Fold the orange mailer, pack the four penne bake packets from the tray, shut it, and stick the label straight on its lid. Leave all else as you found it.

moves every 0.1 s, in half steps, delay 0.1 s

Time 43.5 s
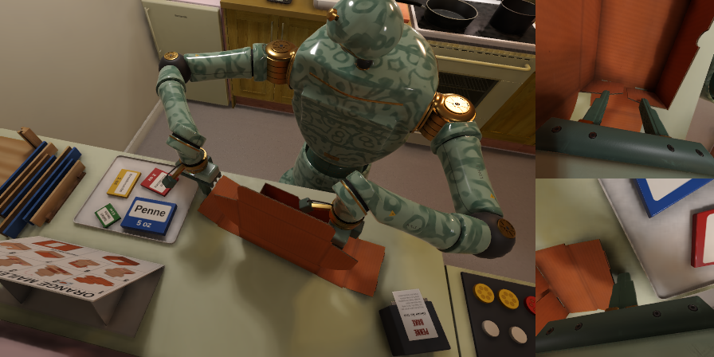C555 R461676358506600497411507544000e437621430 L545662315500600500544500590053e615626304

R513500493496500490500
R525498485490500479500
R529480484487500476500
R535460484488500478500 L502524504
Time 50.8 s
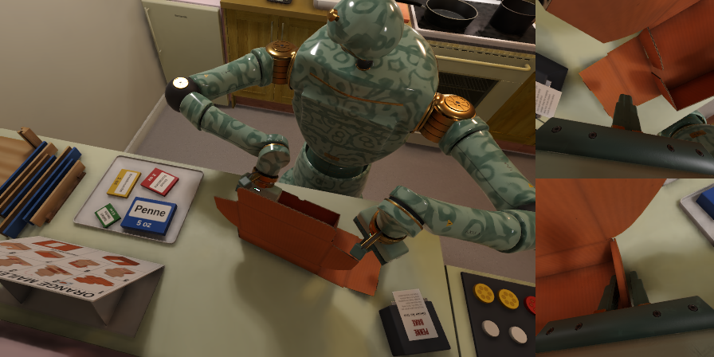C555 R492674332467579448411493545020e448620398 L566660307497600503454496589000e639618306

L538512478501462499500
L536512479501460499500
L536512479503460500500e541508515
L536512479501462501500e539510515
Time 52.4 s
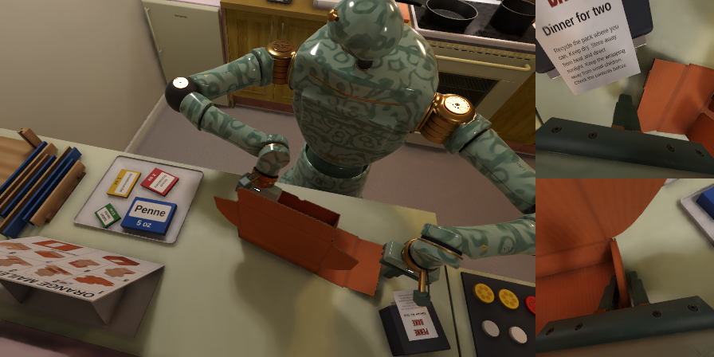C555 R492674332468579448411493545020e448620398 L583676298493600503410493543000e657625313

L469500509510498518500
L465484511512498522500
L465464514510500521500
L454452519506500514500
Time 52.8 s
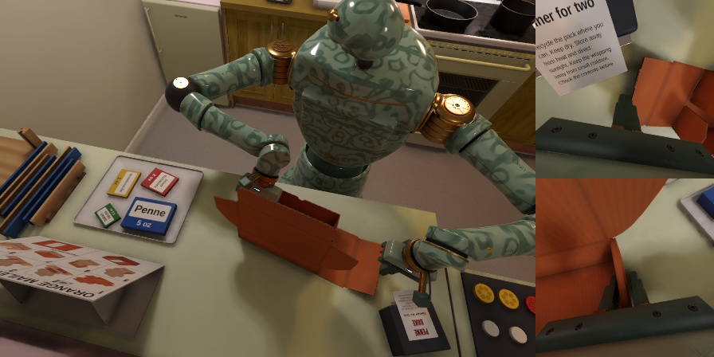C555 R492674332467579448411493545020e448620398 L578674300481598509412479542000e658626313

L444454524503500506517
L443464523
L445472522500500500518
L452474518497500494500
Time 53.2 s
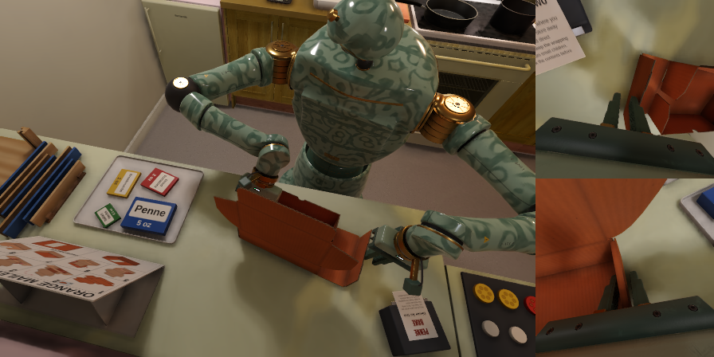C555 R492674332468579448411493545020e448620398 L567664306477597511413475542034e650622309

L457474517496500490517
L457478517496500490500
L455486518497500492518
L454498519500500497500
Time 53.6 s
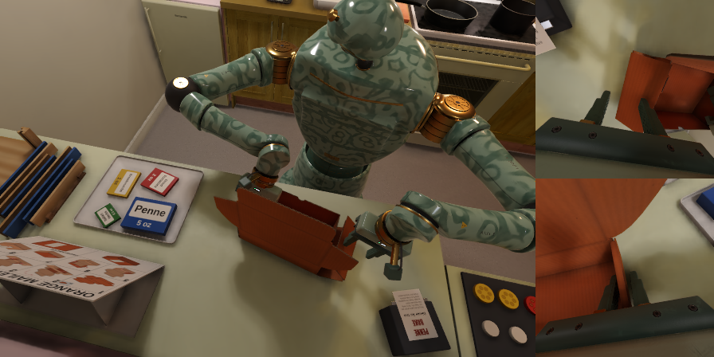C555 R492674332467579448411493545020e448620398 L558659310483598508411482542068e638617306

L455510518503500506515
L459524516504500510500
L465530514506500511500
L476528508
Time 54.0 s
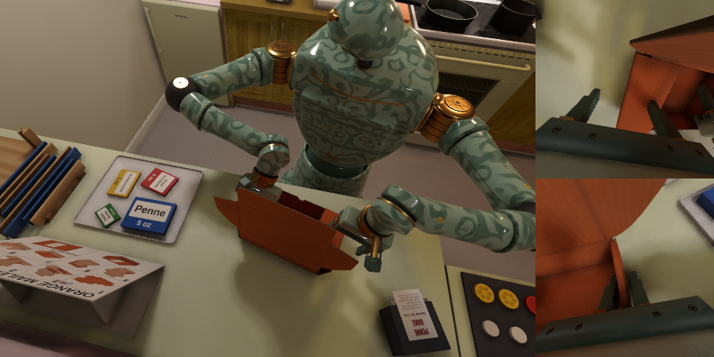C555 R492674332468579448411493545020e448620398 L550662314478597510412476542083e633620305

L486520503503500503481
L480512506
L472504512500500500478
L471502511
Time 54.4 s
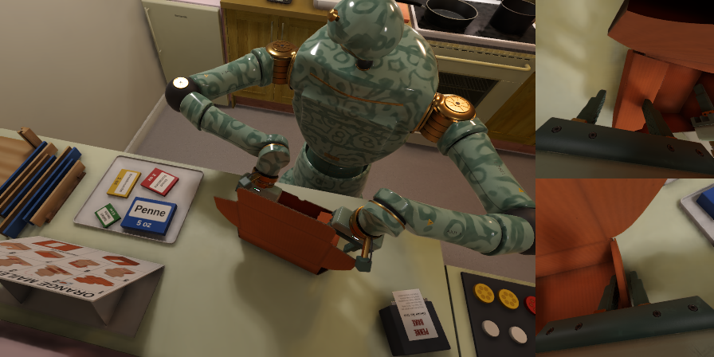C555 R492674332468579448411493545020e448620398 L546664315476596511413474541051e632622304

L478502506499500499500
L486504497490500496500
L490508490479498493500
L493512487473498494500
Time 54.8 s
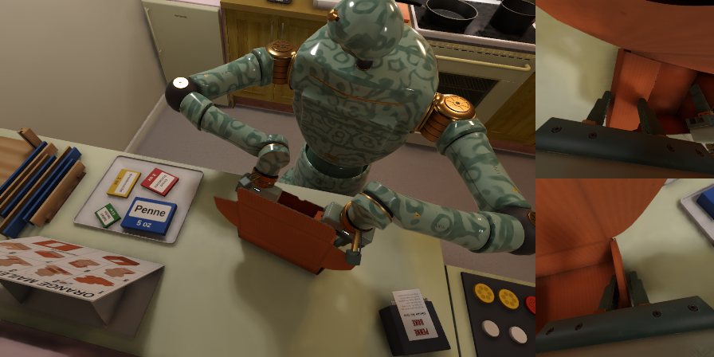C555 R492674332468579448411493545020e448620398 L543664316479598504412479543047e625620304

L495514487474498495500
L494514486477496495500
L494516486477496495500
L494518486473498496500
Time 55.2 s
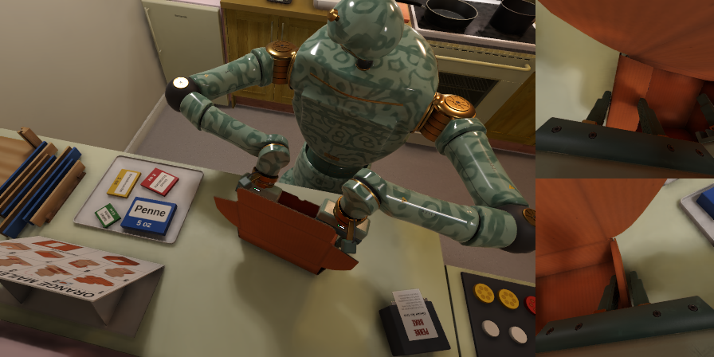C555 R492674332467579448411493545020e448620398 L542665315481598488411488544047e622618304

L494522483472498498500
L494524480474496498500
L494520480473496499494e480508500
L495512485475498503500
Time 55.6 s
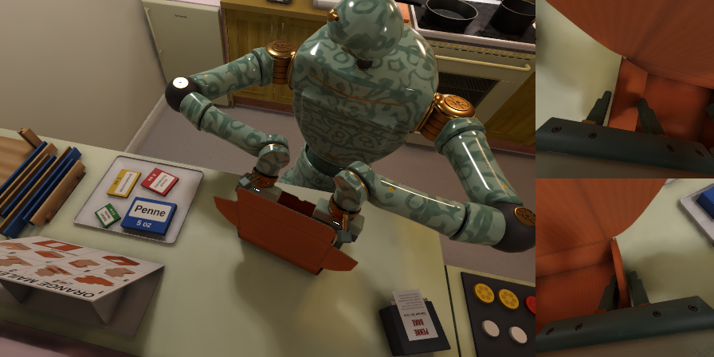C555 R492675332468579448411493545020e448620398 L541669312483593468410498544042e618617304

L495506485478498506500
L497504483479498508500
L498504482478500509487
L501510479473500508500
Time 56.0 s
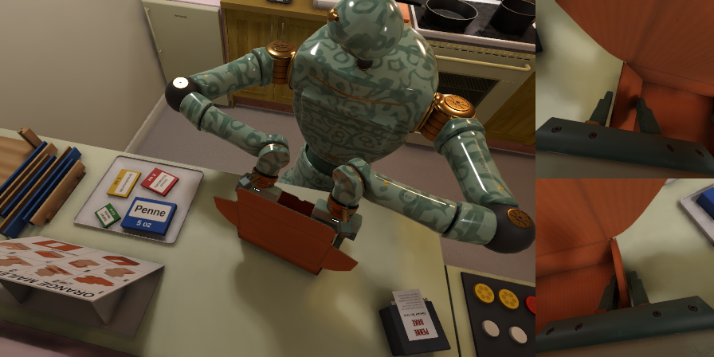C555 R492674332467579448411493545020e448620398 L540669310477585453410500543029e617619304

L507516476472498506488
L512518479479496499500
L518522481488494492490
L515520481496496490494
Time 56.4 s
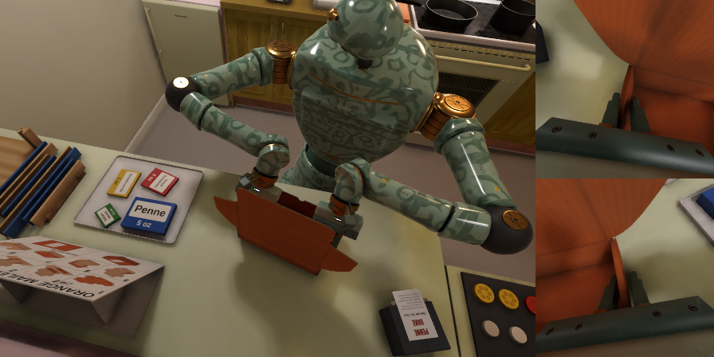C555 R492674331467579448411493545020e448620398 L542670307476577441409504542015e617620304

L512522484
L508522486
L507524487
L508530488
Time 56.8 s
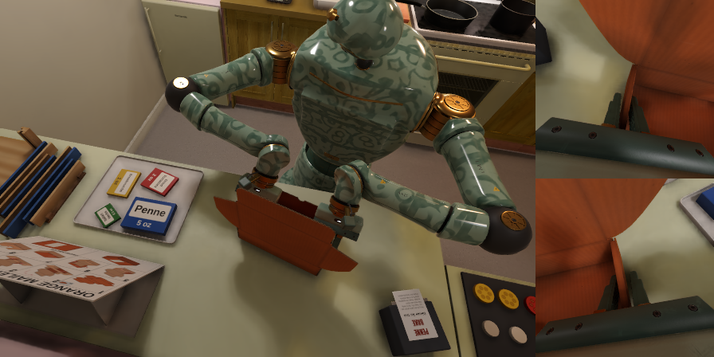C555 R492674331467579448411493545020e449620398 L542672307477577441409505542015e617620304

L507536490
L508540491
L508546491
L507546490
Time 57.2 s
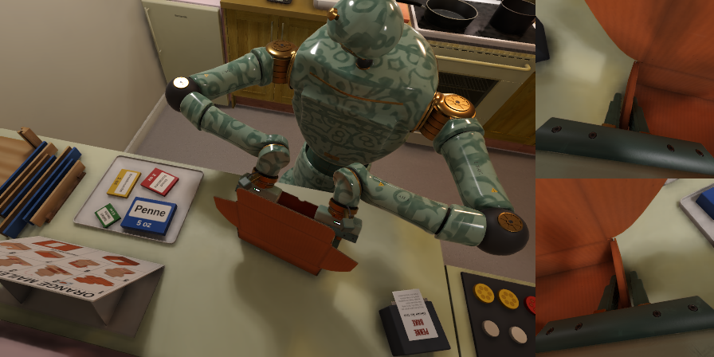C555 R492674331467579448411493545020e449620398 L542674307478577441409505542014e617622304

L507544490
hold
L507542487496498499506
hold
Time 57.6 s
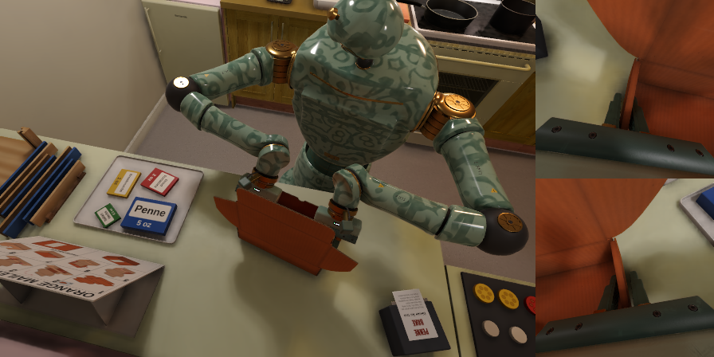C555 R492674331467579448411493545020e449620398 L543675307479580443409505541020e617623304

L507540487
hold
hold
L503538486
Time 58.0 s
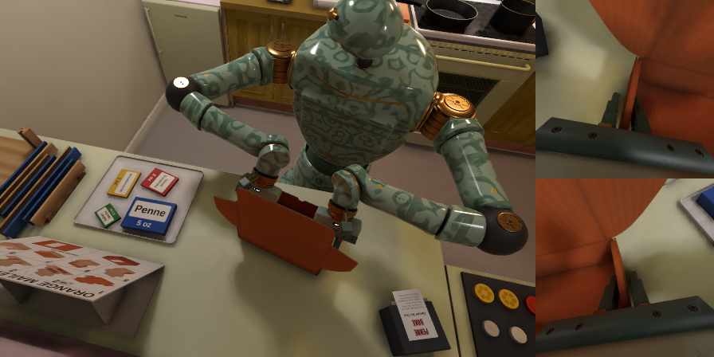C555 R492674331467579448411493545020e449620398 L543675307480580444409506541020e617622304

hold
hold
R496506490491498495488 L497510486493504510488
R497490489487498490500 L490488485496508516500
R494486492489498495500 L491482483492506514500
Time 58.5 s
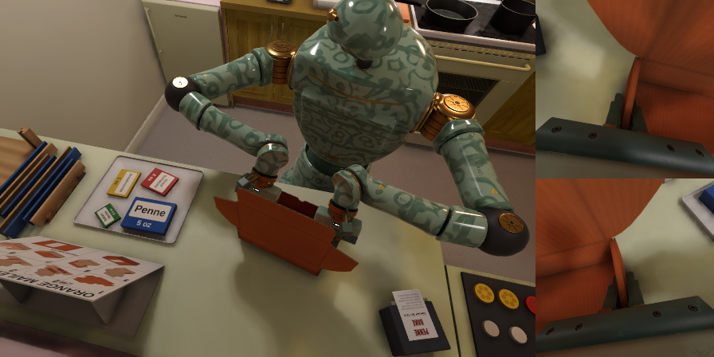C555 R492674330472579446411499545009e447620400 L542675306476581446410502543010e620623304

hold
R497496503
R496498502499498501500 L501498499496500502500
R487490496500494500500 L496490499497496500500
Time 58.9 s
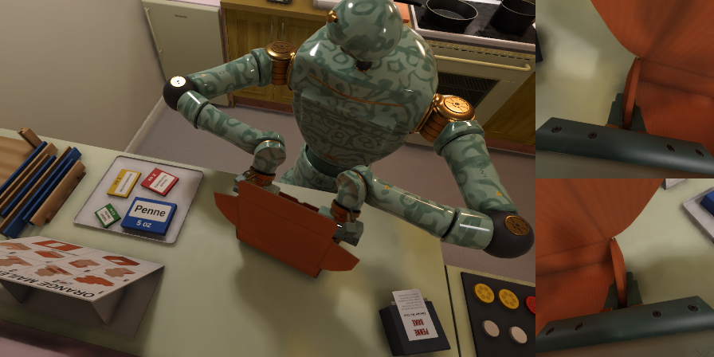C555 R492672330472577443410500544008e447620401 L541673306472578444410500544008e621623304

R473482488500490500500 L486480500497492500500
R446486479501486499500 L460486498499486499500
R422494469501484499500 L438496496500482500500
R409500465500482497500 L425500495500482500500
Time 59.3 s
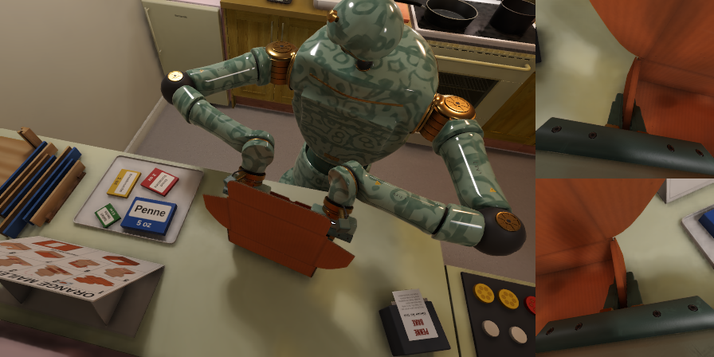C555 R482670325477578442407500536008e443621409 L533670305477578442407500536008e610620304

R407500464499482499500 L424500496500482500500
R407498464497482500497 L424500496499480499500
R413498467497482500500 L428504497497482500500
R439510477499488499500e495502517 L449514498499488501500
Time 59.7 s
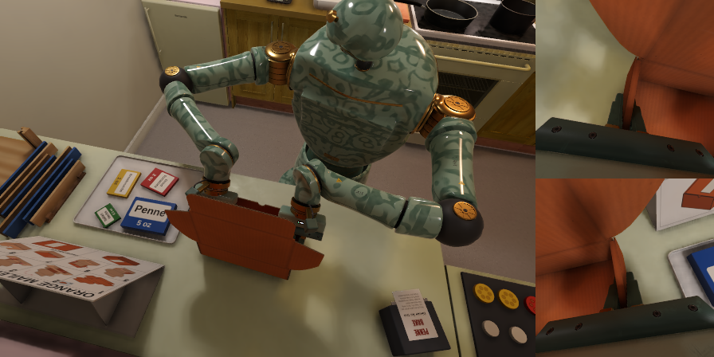C555 R463670318485578439403500524008e440624417 L517670305485578439403500524008e591619309

R467516488500494500527 L473522499500494500527
R487510496500498500500 L493516499
hold
R499500501
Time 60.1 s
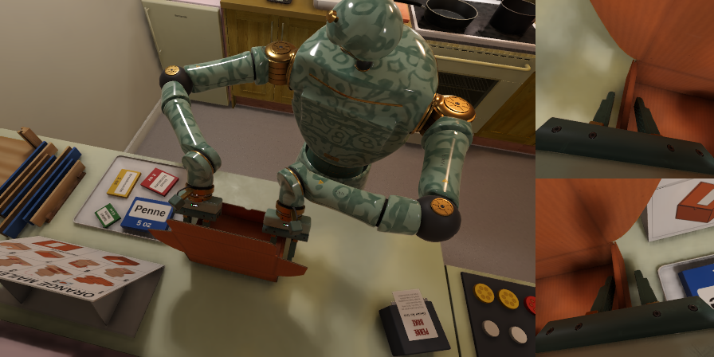C555 R459672316486578439402499521035e440624418 L514673304487578438402500521035e587621311

R501498501501500499500 L500498503
R503488508506500497500 L502488510507498498500
R505474518514500497500 L503474520514498497500
R508458530521500495500 L508458530521500495500
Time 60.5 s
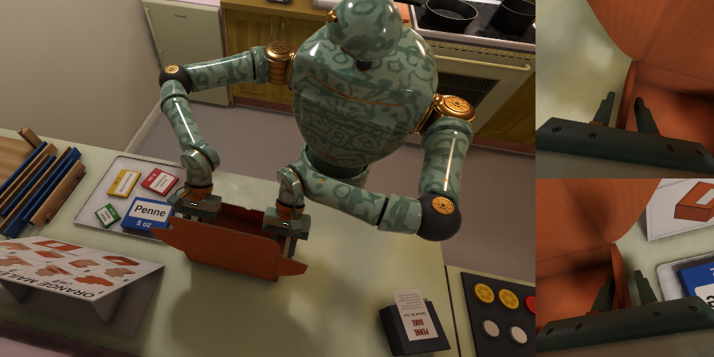C555 R459670318487581442402500521035e439622418 L514670306488581442402500521035e587618311

R511448535528498494500 L509448534528500494500
R511442538531498494500 L509442539531500494500
R511444538531500494500 L508444538531500494500
R508454532525500494500 L506454531524500495500
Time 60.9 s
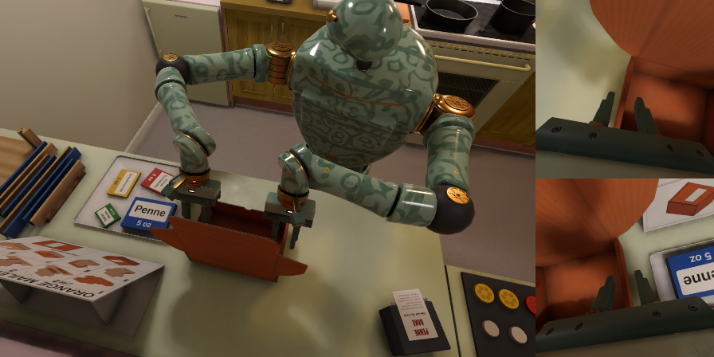C555 R460660324491590457402500521035e440615417 L515660313491590458402500521035e588612311

R506468522518500495500 L505468521517500497500
R503484511 L503484511508500497500
L502494504
hold
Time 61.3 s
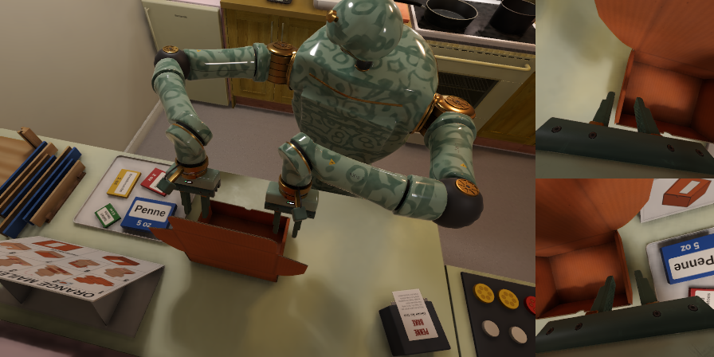C555 R461654328493594467402500521035e441609415 L516655317493594467402500521035e589606312

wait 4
R500498503
hold
hold
hold
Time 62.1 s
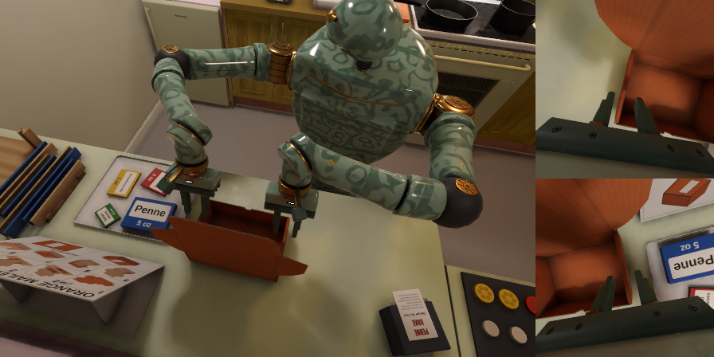C555 R461654328493594467402500521035e441609416 L516655317493594467402500521035e588606312

B501498500
B503492500
B505482500
B508473501
B511465501
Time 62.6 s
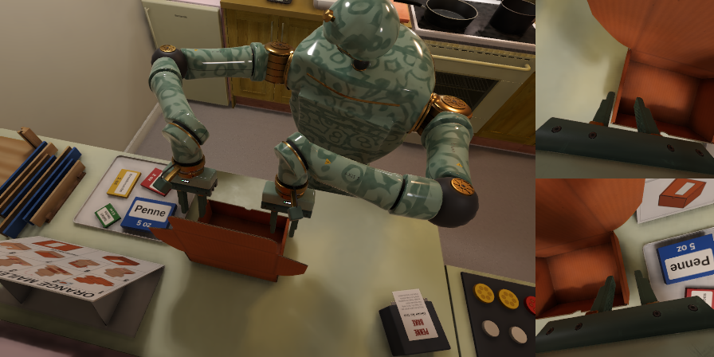C555 R457654329493594467402500521035e434609417 L511655317493594467402500521035e582606313

B513458501
B515454501
B515451501
B516450501
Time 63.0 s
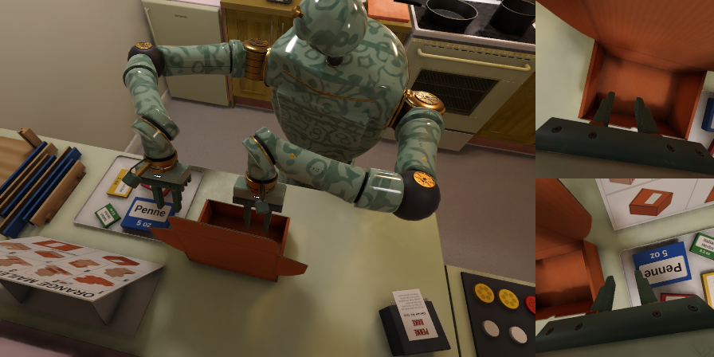C555 R438654333493594467402500521035e415609420 L493655321493594467402500521035e563606317

B515452501
B514455501
B512460501
R501498501 B510467500
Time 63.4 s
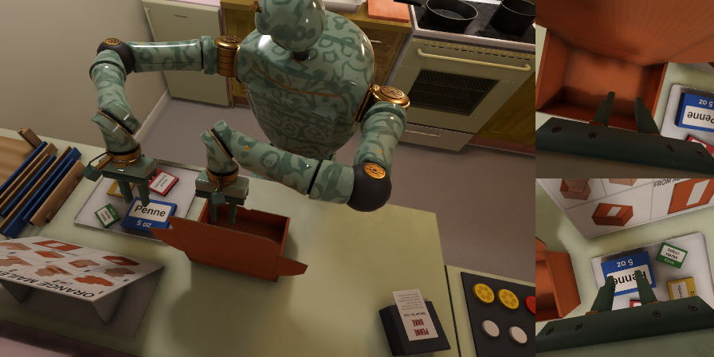C555 R419655336493594467402500520035e396609424 L473655325494594467402500520035e544606321

B508475500
B505485500
hold
hold
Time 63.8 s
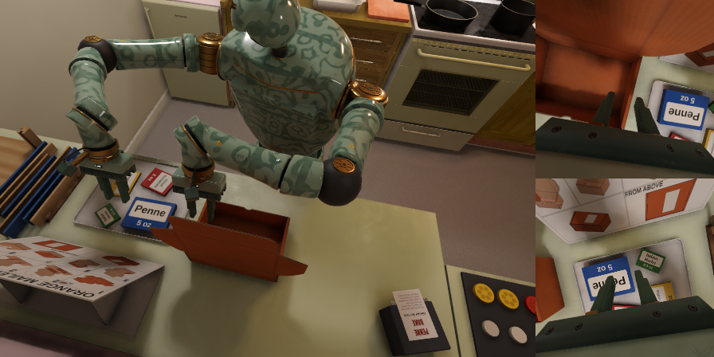C555 R409655338493594467402500520035e388609425 L464655327494594467402501520035e536606322

hold
hold
R499500501500500500488 L497500503500500500488
R489498506504498498500 L485498507503500500500
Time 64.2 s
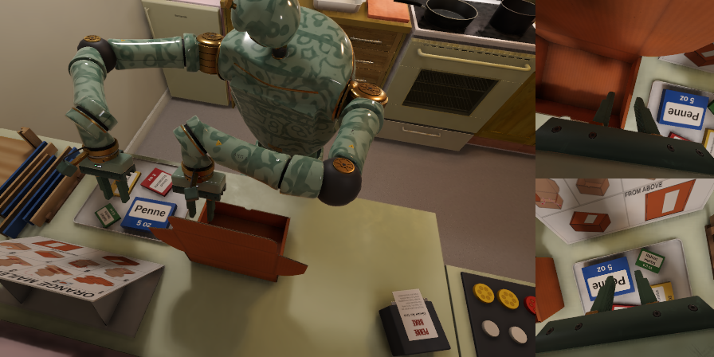C555 R409655338493594467402500521035e389609425 L464655327494594467402500520035e537606322

R475500509508498497500 L466500515507498498500
R461510512513498498500 L447504524511496497500
R458522515516496498500 L436512527514496497500
R469536512514496497500 L440528525513498498500
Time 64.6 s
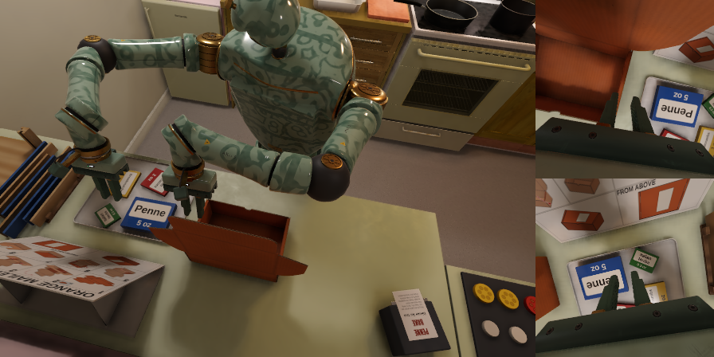C555 R403656340495596474402500519023e389610425 L456656330496596473402501518023e527607328

R482546507 L452544521511498500500
R492542503503500500500 L475546512
R497530503 L492538503
R501514501 L500520500
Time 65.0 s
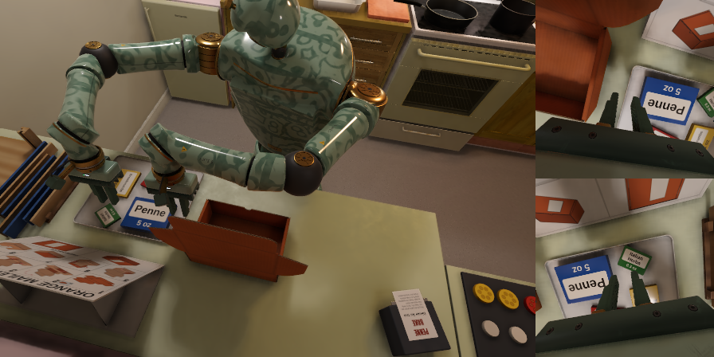C555 R400665341497598479402500518023e388614425 L448664333497598479401501517023e520614331

L501506501
hold
hold
hold
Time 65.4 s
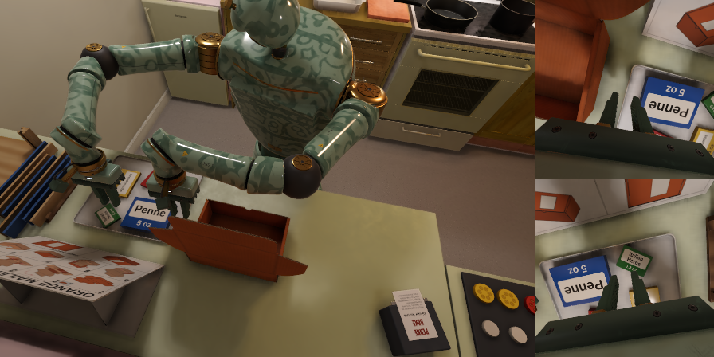C555 R400666341496598479402500518023e388614425 L448666333497598479401500517023e521614331

hold
hold
L503498500
R503498500
L501498501
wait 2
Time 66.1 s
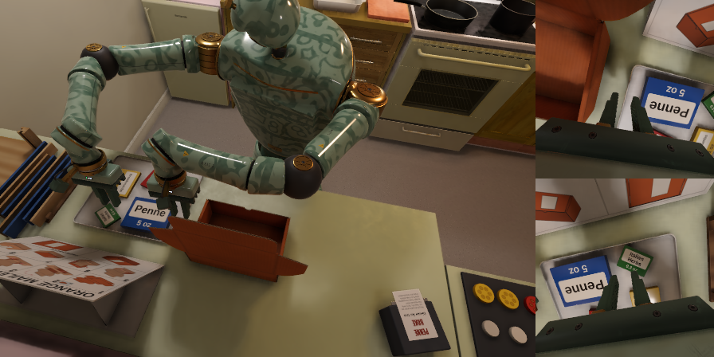C555 R400666341496598479402500518023e388614425 L448666333497598479401500517023e521614331

R499516501 L497516503
R499534501500498500500 L493534504500498500500
R500542503 L492542506
R504534501500500500504 L494536503500500500504e493532504
